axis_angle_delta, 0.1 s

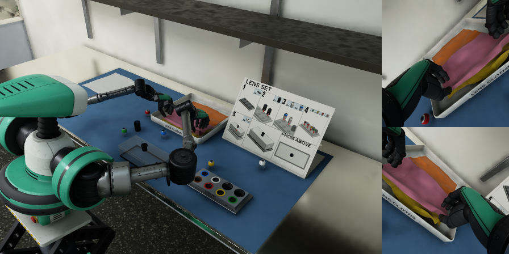R 682 -108 49, 13 6 -99, 97 17 14, 18, tips 15 30 124, 21 63 125, 4 63 125, -12 63 122, -28 65 109. L 682 84 48, 12 -4 -99, -98 16 -12, 16, tips 15 -31 124, 21 -62 125, 4 -62 125, -12 -61 121, -28 -64 109. Base. Camera -289 -949 906, 62 56 -55, 67 -75 0

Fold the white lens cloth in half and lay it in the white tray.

right position: -0.7 0.0 0.5; rotation: -0.24 0.97 0.00 4.9; gripper: 2.8; thumb: 0.0 -0.4 0.0; index: 0.0 0.4 0.0; middle: 0.0 0.5 0.0; ring: 0.0 0.5 0.0; little: 0.0 0.5 0.0
left position: -0.7 -0.1 0.5; rotation: 0.13 0.99 -0.01 4.5; gripper: 2.4; thumb: 0.0 0.4 0.0; index: 0.0 -0.4 0.0; middle: 0.0 -0.4 0.0; ring: 0.0 -0.6 0.0; little: 0.0 -0.5 0.0
base: 0.0 0.0 0.0
